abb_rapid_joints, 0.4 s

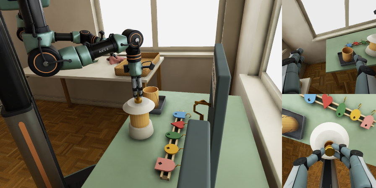R joints -10 -3 109 -3 -98 112, 363 -227 217, 0 0 -100, -39 -92 0, 16, tips 0 -17 146, 12 14 146, -12 17 147. L joints -22 25 104 94 -38 -7, 461 202 324, 69 -65 -32, -73 -62 -29, 126, tips 0 75 145, 12 -74 147, -12 -74 147. Torso joints 945. Base. Camera 56 -900 578, 39 81 -45, 88 -47 -8
T_ROB_R: MoveAbsJ [-10.0,-2.5,108.7,-2.7,-98.4,112.1], vmax, fine, tool0;
T_ROB_R: g_MoveTo 15.6;
T_ROB_R: Set_thumb [0.0,-17.0,145.5];
T_ROB_R: Set_index [11.5,14.4,146.2];
T_ROB_R: Set_middle [-11.5,17.1,146.8];
T_ROB_L: MoveAbsJ [-21.7,25.4,104.5,93.9,-37.5,-7.2], vmax, fine, tool0;
T_ROB_L: g_MoveTo 126.1;
T_ROB_L: Set_thumb [0.0,75.2,145.4];
T_ROB_L: Set_index [11.5,-74.1,146.5];
T_ROB_L: Set_middle [-11.5,-74.1,146.5];
Set_torso [945.0];
Set_base [0.0,0.0,0.0];

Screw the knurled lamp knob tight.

T_ROB_R: MoveAbsJ [-10.1,-2.4,108.8,-2.4,-98.5,112.8], vmax, fine, tool0;
T_ROB_R: g_MoveTo 16.5;
T_ROB_R: Set_thumb [0.0,-18.8,145.6];
T_ROB_R: Set_index [11.5,15.9,146.2];
T_ROB_R: Set_middle [-11.5,18.8,146.9];
T_ROB_L: MoveAbsJ [-21.8,25.4,104.5,94.0,-37.5,-7.2], vmax, fine, tool0;
Set_base [0.0,-0.1,0.0];
